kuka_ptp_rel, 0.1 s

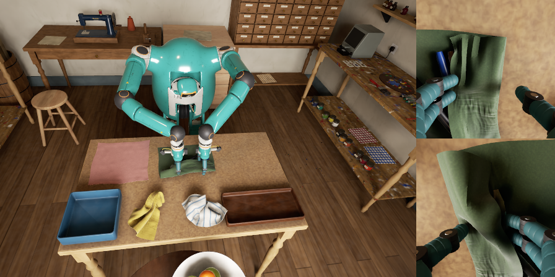R joints 82 31 -77 73 83 -79 -122, 515 -61 27, 0 1 -100, -100 0 0, 47, tips 0 -31 145, 12 31 146, -12 35 146. L joints 104 30 -114 73 -64 56 54, 514 63 32, -1 -2 -100, 100 1 -1, 75, tips 0 47 145, 12 -43 147, -12 -47 147. Torso joints 487. Base. Camera 1316 -81 1000, -71 14 -69, 13 99 7

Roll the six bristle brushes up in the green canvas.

R: PTP_REL {A1 -0.03, A2 -0.04, A3 -0.01, A4 -0.08, A5 0.01, A6 0.01, A7 -0.05}
R: GRIP(31.7)
L: PTP_REL {A1 0.23, A2 0.20, A3 0.10, A4 0.22, A5 0.10, A6 0.20, A7 0.02}
L: GRIP(80.4)
L: SET_thumb({thumb_x 0.0, thumb_y 1.8, thumb_z 0.0})
L: SET_index({index_x 0.0, index_y -3.2, index_z -0.3})
